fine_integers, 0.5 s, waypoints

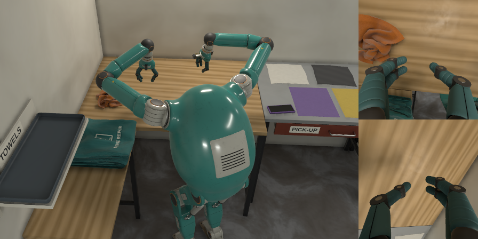R 507 -247 971, 33 0 -94, 94 0 33, 30, tips 0 -24 145, 12 23 147, -12 23 147. L 522 103 978, 18 0 -98, -49 -87 -9, 46, tips 0 32 145, 12 -31 146, -12 -31 146. Base. Camera -1094 699 2074, 69 -35 -63, -44 -90 0
50689,-24684,97144,20343,20392,3495,3016,0,-2412,14527,1151,2301,14664,-1152,2326,14652,52195,10328,97824,-29780,7984,-2747,4624,0,3228,14545,1152,-3118,14635,-1152,-3095,14636,0,0,0

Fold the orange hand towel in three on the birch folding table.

50691,-24684,97142,20343,20393,3495,2999,0,-2398,14527,1152,2365,14635,-1152,2343,14661,59730,15097,93905,-31329,-1012,-1115,4604,0,3238,14542,1151,-3129,14629,-1152,-3106,14629,0,0,0
